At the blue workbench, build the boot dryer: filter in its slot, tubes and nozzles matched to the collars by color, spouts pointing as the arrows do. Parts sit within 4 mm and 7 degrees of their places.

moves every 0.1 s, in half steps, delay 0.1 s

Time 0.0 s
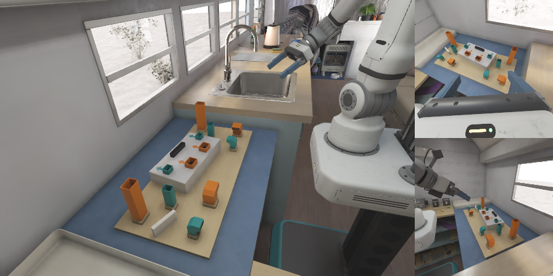C533 R565565464420559490487499599110e621471398

hold
R500494500e500494500
R500480500e500480500
R500464500e500464500
R500454500e500456498
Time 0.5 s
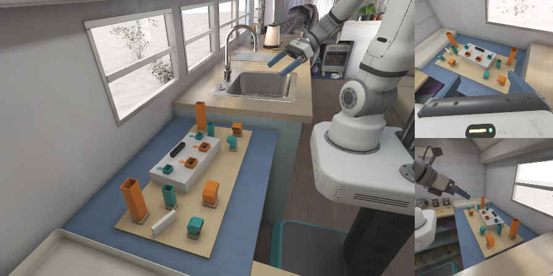C533 R565562464420559490487499599110e621470398

R500454500e500456500
R500462500e499458504
R500480500e499474504
hold
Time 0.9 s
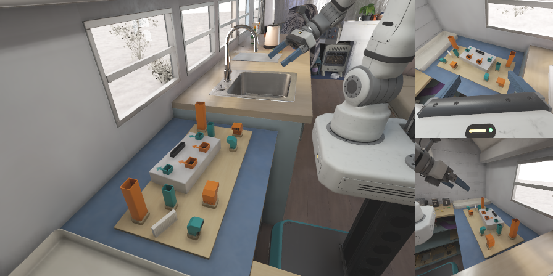C533 R565553464420559490487499599110e621461398

hold
hold
hold
R492500492500498500500
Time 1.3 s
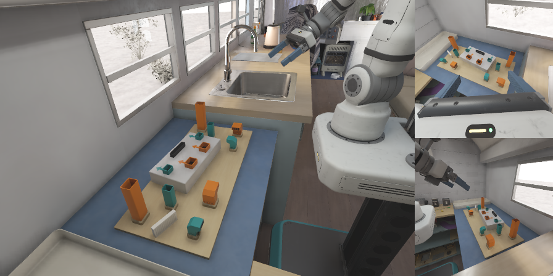C533 R565553464420559490487499599110e621460398

R483500479500494500500
R471502463498484500500
R462506451498476498500
R449512438496468499500
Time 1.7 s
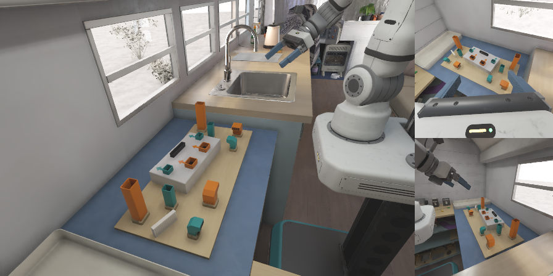C533 R560554458421559483479499598110e622460398

R441514427493464497500
R436518426491460498500
R437520430489460496500
R438524432489462496500
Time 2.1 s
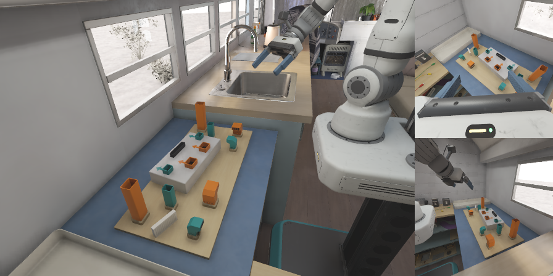C533 R548557444429559461455504589110e622460404

R437528430490462494500
R435530429493462495500
R431534431497462497500
R432536435506466501500
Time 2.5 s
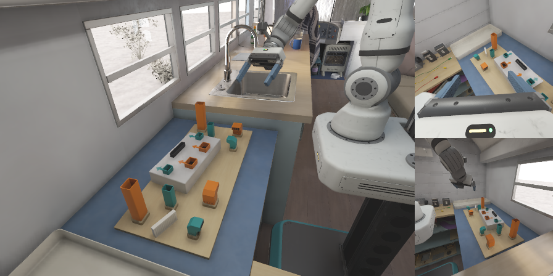C533 R535563430445559441433511573110e612460416

R433538441518472508500
R442534452528478514500
R450530460531482518500
R455528465533484517500
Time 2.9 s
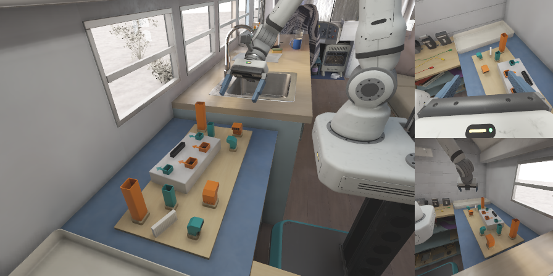C533 R522570418453565439420498560110e601462420

R456530467532484515500
R455530465534484515500
R453530465534484515500
R455530465534482513500
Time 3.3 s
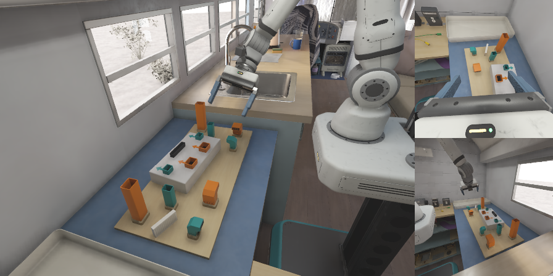C533 R512577411452572450415476547110e597463417

R457532465532482513500
R457532465531482511500
R457534465533482511500
R457532465535482511500
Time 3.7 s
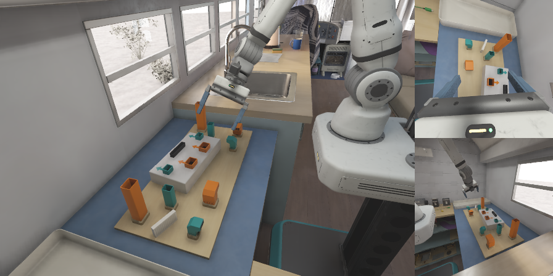C533 R504583404452578460413462531110e590465414

R459534464535482509500
R461534464534482507500
R461534464534482507500
R461534462534482507500
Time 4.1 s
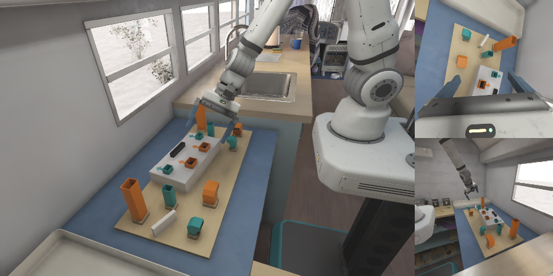C533 R495591395451584475413451505110e581467409

R463534461534482507500
R463534461534482505500
R465534463536484504500
R465534463536484504500
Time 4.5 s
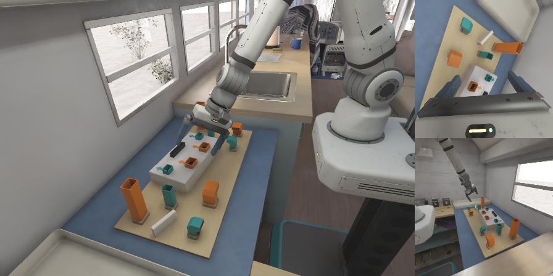C533 R487599387450586490416449482110e572472401

R466536460536484504500
R468536460535484502500
R468536460535484502500
R470536460537486500500
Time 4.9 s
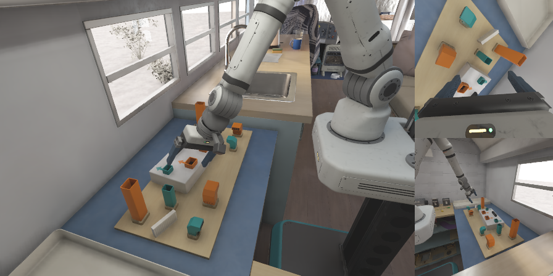C533 R480606379449586507420455460110e563479392

R472538459537486500500
R472538457537488500500
R474538459537488500500
R476540456538488498500
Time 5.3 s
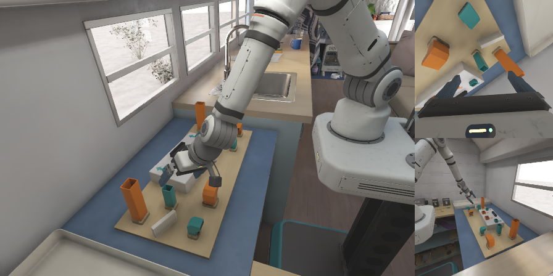C533 R474614371447581524425469442110e555489380

R476542456538490496500
R475544454538492496500
R477548452536492496500
R480552449530492497500
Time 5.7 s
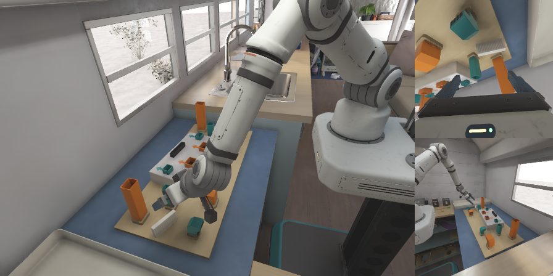C533 R469623362448574542428489431110e548503366

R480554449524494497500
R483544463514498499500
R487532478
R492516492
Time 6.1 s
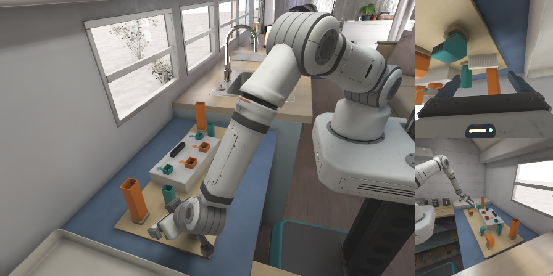C533 R465634353448568551430500428110e544519356

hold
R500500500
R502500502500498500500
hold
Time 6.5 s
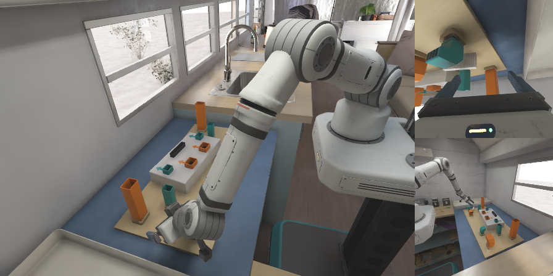C533 R465635352447568551430500428110e544522355

R500498500
R502498502
R523500511497502497500
R548500522495502495500
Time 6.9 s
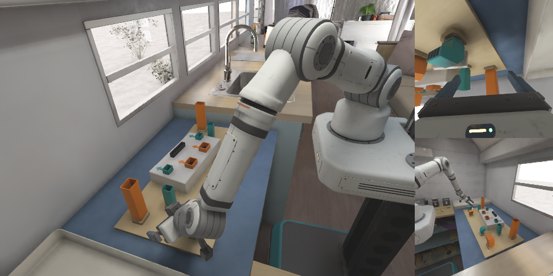C533 R465635353447568551431500428110e544521355

R570500529492504494500
R573502533490504492500
R545510527
R509520523497502497500
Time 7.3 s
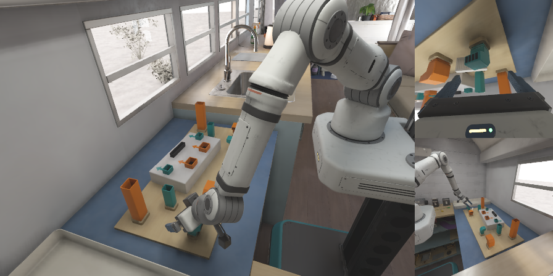C533 R479635358452574547429499429110e547513357

R490530519
R484532520
R486528520
R487526515500500500493
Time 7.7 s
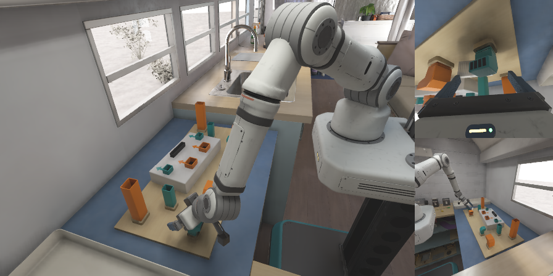C533 R477641363453574548429500430110e544516359

R490526512
R488530511496500501475
R485530505
hold
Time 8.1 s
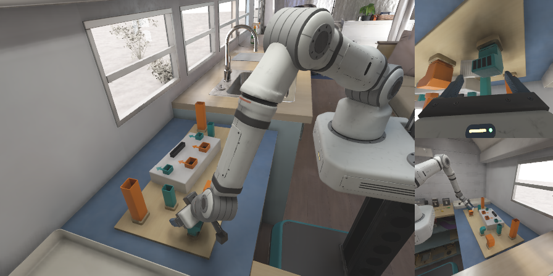C533 R477641366455573552428504431091e542518359

hold
R498496500495498503500
R504492499
hold
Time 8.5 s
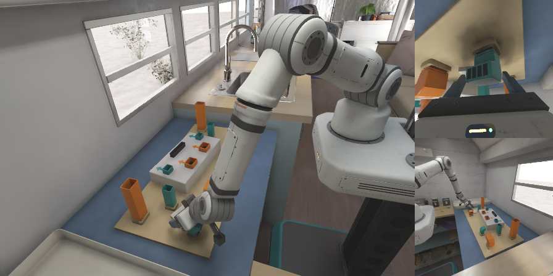C533 R475645365453574548429500430084e541520360

hold
hold
hold
R500500500
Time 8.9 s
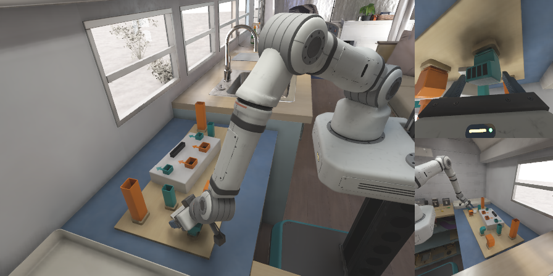C533 R475645365453574548429500430084e541520360

R500492500500500500497
R500476500
R500454502
R501434504500498500497
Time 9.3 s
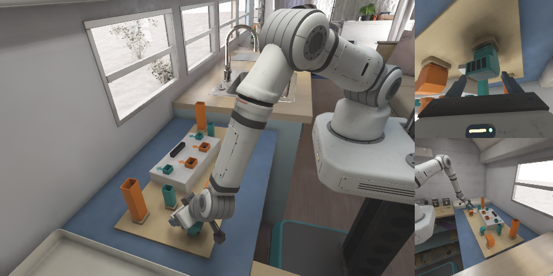C533 R475642365453574547429500430081e542518360

R499416513500496500500
R497404523500492500497
R494402538500490500500
R492406555500490500497
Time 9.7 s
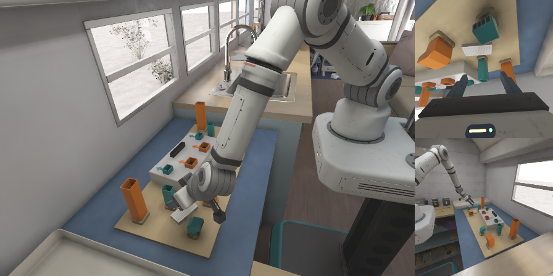C533 R474624368451574545432499427075e547505365

R490420572500490500500
R487436587500490500497
R487454597502490500500
R486470604502490500497
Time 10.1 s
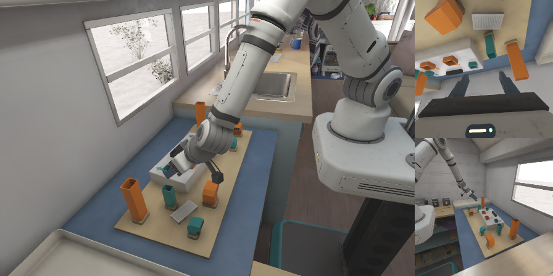C533 R472609383447574541438499422069e553491378

R485486606500490500500
R483498608500490500497
R483506608500490500500
R485514608500490500497
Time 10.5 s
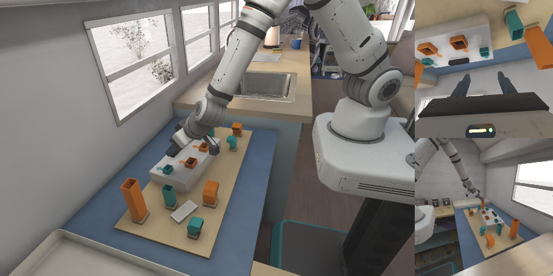C533 R469606406444574538444500417063e554486392

R485522606500488500500
R484528604500488500497
R487532595500490500500
R488536583500494500497
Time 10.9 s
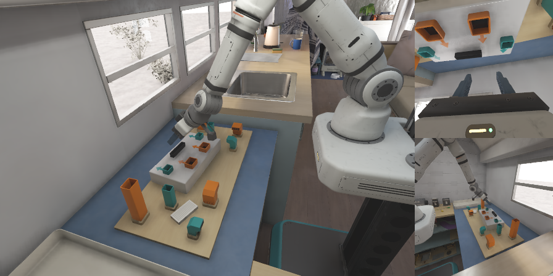C533 R466611428442574533451500413057e550488406

R492534563500496502500
R495530540500498502497
R497518521
R500508508502500500497
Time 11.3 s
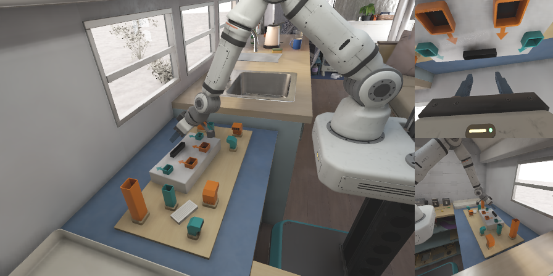C533 R464618439441574531453499412051e546493415

R500500502
R500500498500500500497
hold
R500500500500500500497
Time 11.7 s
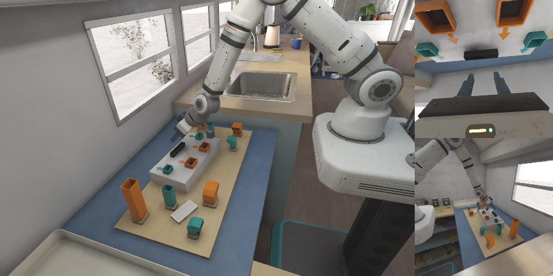C533 R464618440441574531453500412045e545494416

hold
R502498500500500500497
hold
R500500500500500500497
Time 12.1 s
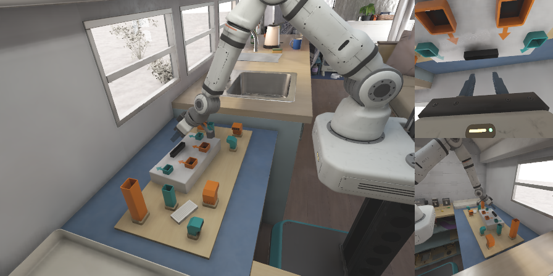C533 R464618440441574531453500412039e545494416

hold
R500500500500500500497
hold
R500498500500500500497
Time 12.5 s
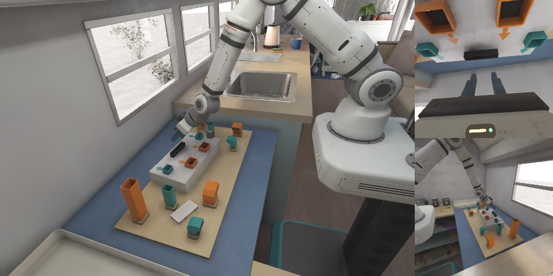C533 R464618440441574531453500412033e545494416

hold
R500500500500500500497
hold
R500500500500500500497
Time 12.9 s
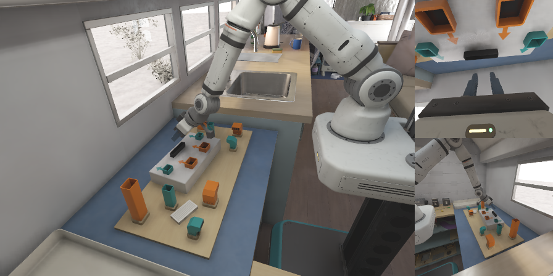C533 R464618440441574531453500412027e545494416

hold
R500500500500500500497
hold
R502498500500500500497
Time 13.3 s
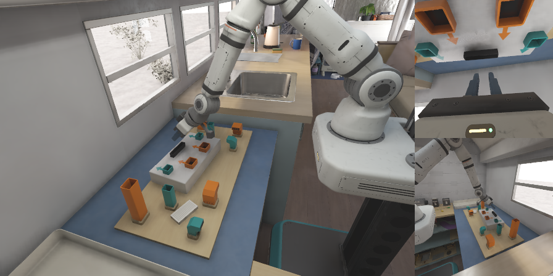C533 R464619440441574531453500412021e545494416

hold
R500500500500500500497
R500500500
R500500500500500500497
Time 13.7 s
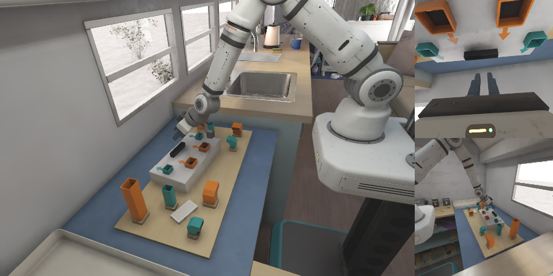C533 R464618440441574531453500412015e545494416

hold
R500500500500500500497
hold
R500500500500500500497
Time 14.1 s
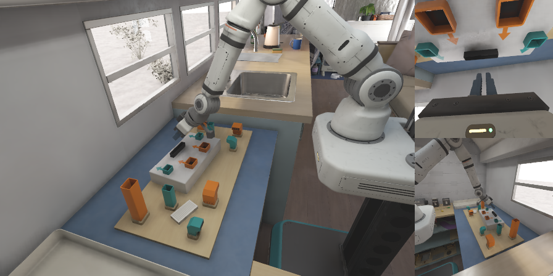C533 R464619440441574531453500412009e545494416

hold
R502498500500500500495
R509494496
R518488488
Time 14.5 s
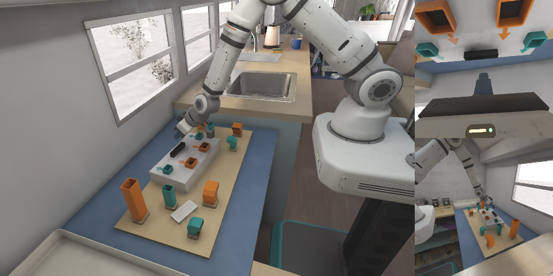C533 R464618440441574531453500412000e545494416

R526486468500498502500
R527488445
R519494422503496503500
R511498405503494505500
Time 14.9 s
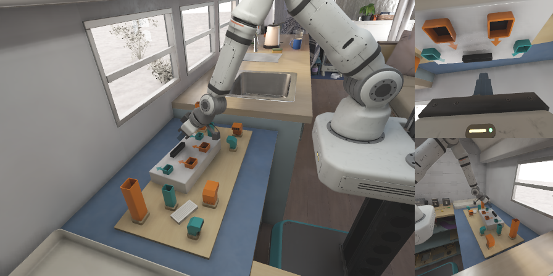C533 R469616432440573531454500411000e548491412

R505504396504492507500
R501506395504492507540
R499510396504494507540
R495512397502494508540
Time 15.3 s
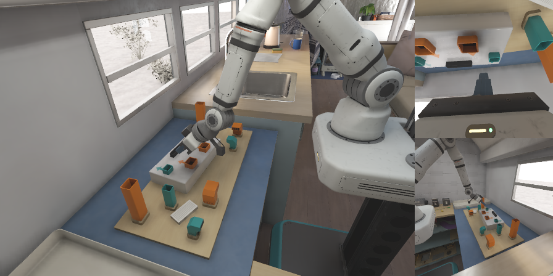C533 R470617410435569530458500409000e547491399

R493514397502492508540
R492518399504492507540
R489520406504492507536
R487522417501494506500
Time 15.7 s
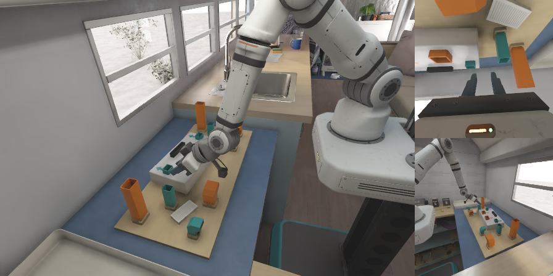C533 R468620389430565528463500407036e546496386

R488522439501496504500
R490520463
R493514485
hold
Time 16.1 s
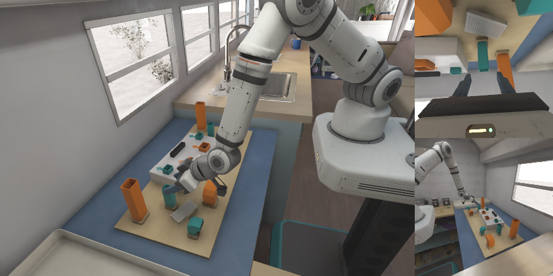C533 R466625378428563527465500406059e544502377

R500500500
hold
hold
R497512503
R489528505
